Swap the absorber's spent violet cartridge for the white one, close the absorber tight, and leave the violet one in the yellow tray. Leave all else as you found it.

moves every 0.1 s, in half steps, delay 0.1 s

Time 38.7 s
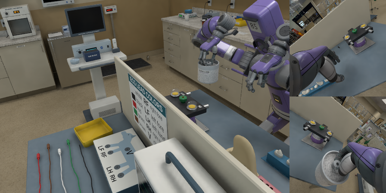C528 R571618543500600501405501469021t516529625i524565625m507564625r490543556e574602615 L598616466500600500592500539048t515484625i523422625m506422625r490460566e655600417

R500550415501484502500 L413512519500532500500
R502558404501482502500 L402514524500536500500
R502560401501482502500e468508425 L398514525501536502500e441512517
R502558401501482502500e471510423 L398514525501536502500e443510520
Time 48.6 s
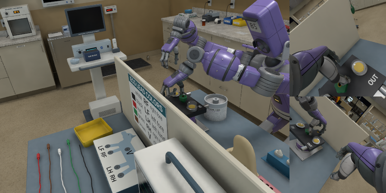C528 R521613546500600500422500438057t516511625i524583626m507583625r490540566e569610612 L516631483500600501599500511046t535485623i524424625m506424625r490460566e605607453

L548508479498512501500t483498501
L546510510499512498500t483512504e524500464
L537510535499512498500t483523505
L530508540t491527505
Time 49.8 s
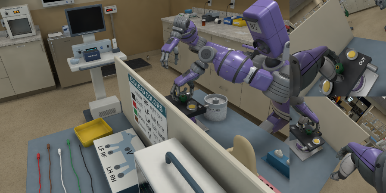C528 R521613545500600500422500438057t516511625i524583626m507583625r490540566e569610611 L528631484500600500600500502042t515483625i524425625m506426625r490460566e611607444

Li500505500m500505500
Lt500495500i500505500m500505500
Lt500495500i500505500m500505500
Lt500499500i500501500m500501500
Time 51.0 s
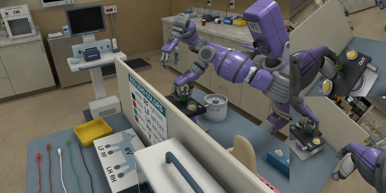C528 R521613545500600500422500438057t516511625i524583626m507583625r490540566e569610611 L528631484500600500600500502027t515474624i524432625m505433625r490460560e611607444

L500496500r500499497
L500494500500494500500
L498496501502456499500
L498498501502416499500r500499499
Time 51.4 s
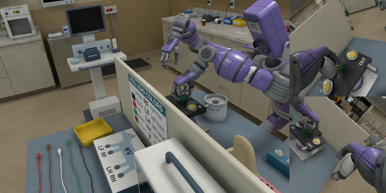C528 R521613545500600500422500438057t516511625i524583626m507583625r490540566e569610611 L528630484500600500600500508027t515474624i523432625m505433625r490459557e610605445

L498498501498398501500e475462569
L500500500498394501500
L500500500498392501500t503464485r500499499
L500498500499398498500
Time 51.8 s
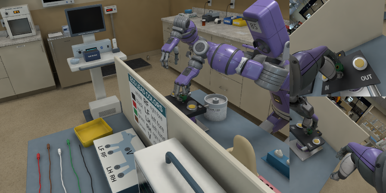C528 R521613545500600500422500438057t516511625i524583626m507583625r490540566e569610611 L528630484500600501575500566027t515474624i523432625m505433625r490458557e606600457

L500494500499436498500
L500490500
L501492497498496501500
hold
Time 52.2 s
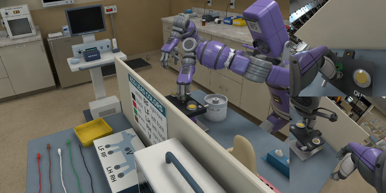C528 R521613545500600500422500438057t516511625i524583626m507583625r490540566e569610611 L528629484500600501536499593027t515474624i523432625m505433625r490457556e601600472

hold
L500480500500502500500
L502462496500504500500
L510450479500510500500
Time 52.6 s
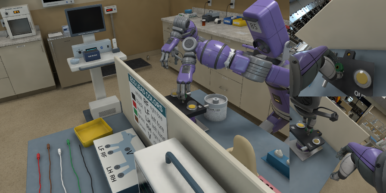C528 R521613545500600500422500438057t516511625i524583626m507583625r490540566e569610611 L528626484500600500536500593027t515474624i523432625m505433625r490457556e602598474

L516450457500518500500e524470457
L525462431500522500500e537472423
L533484414500524500500
L537500406500524500500
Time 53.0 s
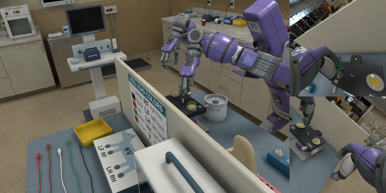C528 R521613545500600500422500438057t516511625i524583626m507583625r490540566e569610611 L532617473500600500548501588027t515474624i523432625m505433625r490457556e609593458

L535514407502524499500
L533532411501524497500
L531550418499524498500
L526568433500524500500e556540420
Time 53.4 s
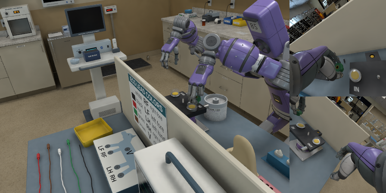C528 R521613545500600500422500438057t516511625i524583626m507583625r490540566e569610611 L539622453500600500563500577027t515474624i523432625m505433625r490457556e620600437

L520580447502524499500
L516592460502524499500
L511596470500524500500
L508598480500524500500
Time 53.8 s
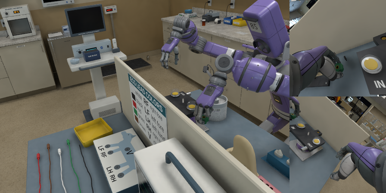C528 R521613545500600500422500438057t516511625i524583626m507583625r490540566e569610611 L543640443500600500576500565027t515474624i523432625m505433625r490457556e629611424

L505596487500524500500e528544471
L504588492500522500500
L502576496500518500500
L501556497502510499500
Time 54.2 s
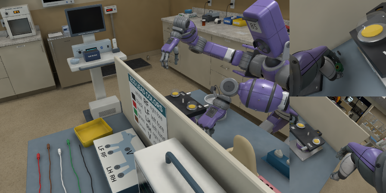C528 R521613545500600500422500438057t516511625i524583626m507583625r490540566e569610611 L545660440500600499586500551027t515474624i523432625m505433625r490457556e634620419

L499536498500504500500
L500518500500502500500
hold
L500500500
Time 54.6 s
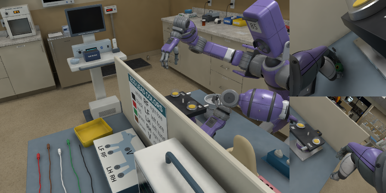C528 R521613545500600500422500438057t516511625i524583626m507583625r490540566e569610611 L545667440501600500588500547027t515474624i523432625m505433625r490457556e635622418

hold
R501500497 Lt503472490i498515496m500514495
R501504480500498500500 Lt501490498i499505499m500505499
R499510457500496500500 L500500500t500501500i500499500m500499500
R499516428500492500500 Lt500501500i500499500
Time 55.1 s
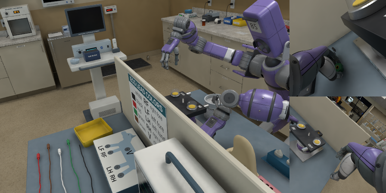C528 R521614541500600500423500437057t516511625i524583626m507583625r490540566e568610609 L545667440501600500588500547029t515476625i523431625m505432625r490457556e635622419

R501522407500488500500 Lt500501500i500498500m500498500
R501524397500488500500 Lt500501500i500498500m500498500
R501524392500488500500 L500496500t500506500i500494500m500495500r500501502
R501524392498488501500 L500480500t500511500i500489500m501489500r500501505
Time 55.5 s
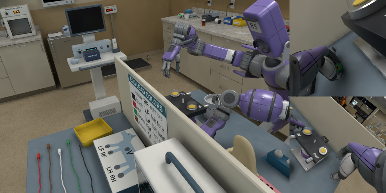C528 R521619519501600500429501430057t516511625i524583626m507583625r490540566e563610594 L545667440501600499588500547035t514478625i524428625m505428625r490458556e635622419

R502522401499488503500 L500460500500502500500t500512500i500488500m501488500r500501505
R501518421500490500500 L499432503500512500500t500507500i500493500m501493500r500501506
R501512446500494500500 L497412507500520500500i500498500r500501505e502462506
R501506473 L496402515500524500500r500501504e500454510
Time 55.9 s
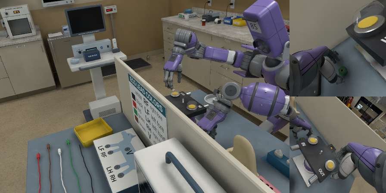C528 R521623502501600501434501425057t516511625i524583626m507583625r490540566e561610581 L544654440501600499591499541057t514489625i524417626m506418625r490459564e635617419

L493398525500528500500
R498500501498500501500 L487402538500528500500r500500501
L481412550500526500500
L477424562501526502500
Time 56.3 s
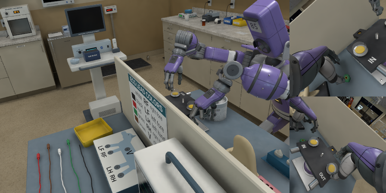C528 R521623501500600500434500425057t516511625i524583626m507583625r490540566e561610580 L542633448500600499598500521057t514489625i524417626m506418625r490460566e631609424

L475436573501526502500
L473450577500526500500e460470545
L474464574500522500500e462476543
L482490551500516500500e477490526
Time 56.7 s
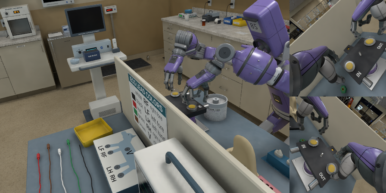C528 R521623501500600500434500425057t516511625i524583626m507583625r490540566e561610580 L536621464500600500600500503057t514489625i524417626m506418625r490460566e622603433

L491510528501512502500
L495514511
hold
hold
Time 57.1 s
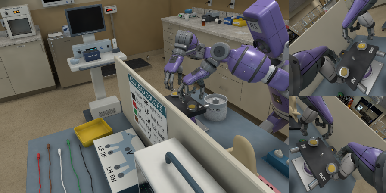C528 R521623501500600500434500425057t516511625i524583626m507583625r490540566e561610580 L535623468500600500600500497057t514489625i524417626m506418625r490460566e621603434

hold
R500516500t499504500i500496500m500495500 L502516499t501495500i500505500m500505500
R500532500 L500532500
R500536500i500496500m500495500 L499538498i500505500m500505500
R500532500t500504500i500495500m500495500 L500532500t500496500i500505500m500505500
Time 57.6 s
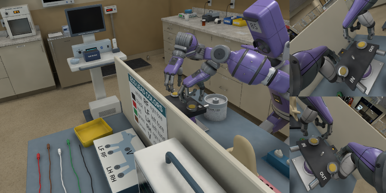C528 R521627501500600500434500425050t515514625i523579626m507579625r490540566e560613582 L535627468500600500600500497049t515485625i524422626m506422625r490460566e621606432

R500518500i500495500m500495500 L500520500t500496500i500505500m500505500
R500506500t500504500i500494500m500495500 Lt500496500i500506500m500505500
Rt500505500i500494500m500495500 Lt500496500i500506500m500505500
Rt500505500i500494500m500495500 Lt500495500i500506500m500505500
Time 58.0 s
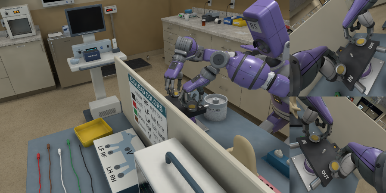C528 R521631501500600500434500425040t515518625i524573626m507573626r490540566e560614583 L535631468500600500600500498039t515481625i524428626m506428626r490460566e621607432

Rt500502500i500499500m499500500 Lt500495499i500503499m500503499
Rt501511497i499494498m499495498r500500499 Lt501484496i499508498m500507497r500500498
Rt502522494i499489497m499490496r500500497 Lt502473492i498513496m500512495r500500497
Rt503530491i498484496m500486495 Lt502472492i498514496m500513495r500500497
Rr500500497 Lt503471492i498516496m499514495r500500497
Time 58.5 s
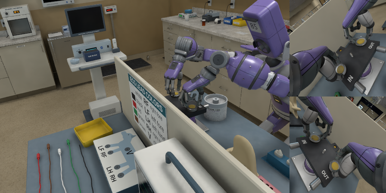C528 R521631501500600500434500425035t515521624i524571625m506571625r490540564e560614583 L535631468500600500600500497035t515479624i524429625m506429625r490460563e621607432

Ri498484496m500486495r500500497 Lr500500497
Lr500500497
R502496499r500500497 L500496500r500499497
R502478499 L502478499
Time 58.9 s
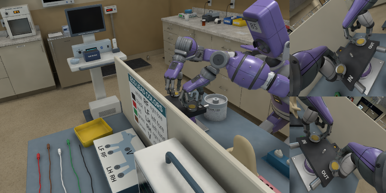C528 R521631501500600500434500425034t515521624i524571625m506570625r490540561e560614583 L535631468500600500600500497034t515479624i524430625m506430625r490459560e621607432

R500456500r500501497 L500456500500500500500r500499498
R502434503 L502434503
R504422509 L504424509r500499498
R513430530r500501499 L513428530e498456528
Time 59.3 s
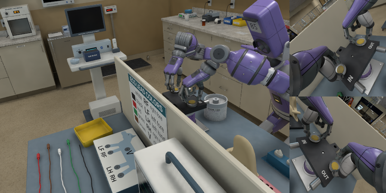C528 R521621501500600500434500425034t515521624i524571625m506570625r490541557e562607579 L535621468500600500600500497034t515479624i524430625m506430625r490458557e620602436

R523444554 L523444554e499458527
R531460576 L531460576e497468524
R532472585r500501499 L532472585e495472525
R533480586 L532480585
